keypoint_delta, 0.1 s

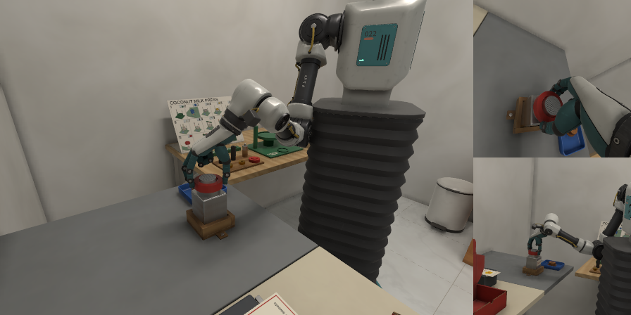R -67 259 521, 0 100 -1, -99 0 -15, 63, tips 15 10 124, 24 88 126, 6 87 126, -10 43 56, -22 42 51. Camera 387, 0 35 94, 100 -1 0

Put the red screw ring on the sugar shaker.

R501501498482501467517501531t501510500i499495500m500495500r500500500l501499501
